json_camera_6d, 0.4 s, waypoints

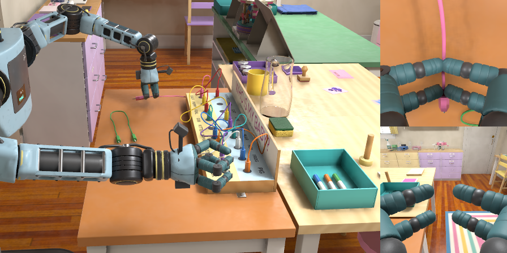R 92 75 959, 100 -2 9, 9 42 -90, 19, tips 19 -18 109, 19 18 109, -19 18 109, -19 -18 109. L -153 -101 1809, 1 90 43, 22 42 -88, 0, tips 19 5 109, 19 -7 108, -19 -8 108, -19 8 108. Base. Camera 696, 2 -91 -42
{"right": {"position": [0.092, 0.075, 0.959], "rotation": [0.019, -0.909, -0.416, 0.091, 0.416, -0.905], "gripper": 0.019, "thumb": [0.019, -0.018, 0.109], "index": [0.019, 0.018, 0.109], "middle": [-0.019, 0.018, 0.109], "ring": [-0.019, -0.018, 0.109]}, "left": {"position": [-0.153, -0.101, 1.809], "rotation": [0.976, -0.106, 0.193, 0.220, 0.420, -0.881], "gripper": 0.000, "thumb": [0.019, 0.005, 0.109], "index": [0.019, -0.007, 0.108], "middle": [-0.019, -0.008, 0.108], "ring": [-0.019, 0.008, 0.108]}, "base": [0.000, 0.000, 0.000]}

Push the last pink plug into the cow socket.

{"right": {"position": [0.092, 0.075, 0.959], "rotation": [0.020, -0.909, -0.417, 0.091, 0.417, -0.904], "gripper": 0.019, "thumb": [0.019, -0.018, 0.110], "index": [0.019, 0.017, 0.109], "middle": [-0.019, 0.018, 0.109], "ring": [-0.019, -0.019, 0.109]}, "left": {"position": [-0.134, -0.188, 1.770], "rotation": [0.952, -0.305, -0.037, 0.051, 0.276, -0.960], "gripper": 0.000, "thumb": [0.019, -0.001, 0.104], "index": [0.019, 0.004, 0.100], "middle": [-0.019, 0.001, 0.101], "ring": [-0.019, -0.001, 0.101]}, "base": [0.000, 0.000, 0.000]}
